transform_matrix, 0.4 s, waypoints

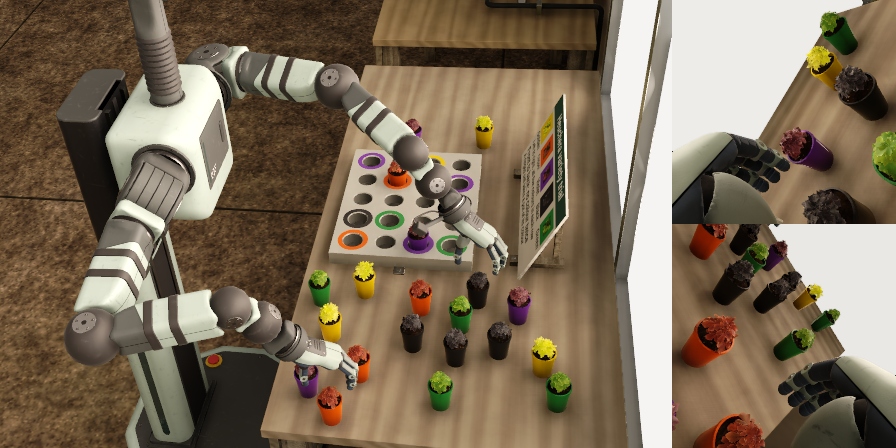R 404 -381 112, 0 0 -100, 97 26 0, 66, tips 13 0 105, 18 79 105, 3 79 105, -10 78 102. L 654 -61 113, 0 0 -100, -97 26 0, 66, tips 13 0 105, 18 -78 105, 3 -78 105, -10 -79 102. Base. Camera 692 -1399 1370, -18 74 -65, 98 17 -8
right matrix: -0.255 0.967 -0.002 0.404 0.967 0.255 0.000 -0.381 0.000 -0.002 -1.000 0.112; gripper: 0.066; thumb: 0.013 0.000 0.105; index: 0.018 0.079 0.105; middle: 0.003 0.079 0.105; ring: -0.010 0.078 0.102
left matrix: -0.257 -0.966 -0.002 0.654 -0.966 0.257 -0.002 -0.061 0.002 0.002 -1.000 0.113; gripper: 0.066; thumb: 0.013 0.000 0.105; index: 0.018 -0.078 0.105; middle: 0.003 -0.078 0.105; ring: -0.010 -0.079 0.102
base: 0.000 0.000 0.000

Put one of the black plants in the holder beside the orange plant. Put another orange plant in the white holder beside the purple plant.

right matrix: -0.255 0.967 -0.003 0.405 0.967 0.255 0.000 -0.382 0.001 -0.003 -1.000 0.051; middle: 0.003 0.078 0.105; ring: -0.010 0.079 0.102
left matrix: -0.257 -0.966 -0.003 0.656 -0.966 0.257 -0.002 -0.063 0.002 0.002 -1.000 0.051; middle: 0.003 -0.079 0.105
